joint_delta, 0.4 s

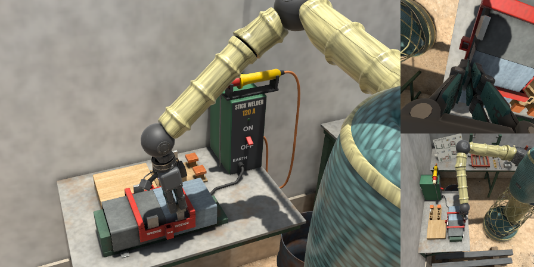R joints 105 24 47 103 -81 -62 6, 686 -100 152, -8 -16 -98, 90 -44 0, 9. Torso joints 767. Base. Camera -63 582 1049, 58 -61 -55, -73 -69 -1

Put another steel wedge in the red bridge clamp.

R494496495495497505501491 B500500500
